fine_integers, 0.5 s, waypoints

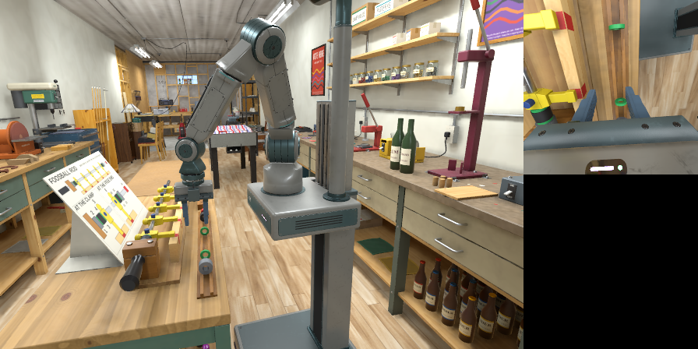R 384 119 99, 1 -1 -100, -100 7 -1, 46. Base. Camera 408 988 457, -25 -93 -25, -96 27 -3
38414,11884,9942,21365,-22987,183,4633,0,0,0

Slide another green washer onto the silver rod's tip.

36974,18205,6579,21409,-23014,248,4633,4,2,-1
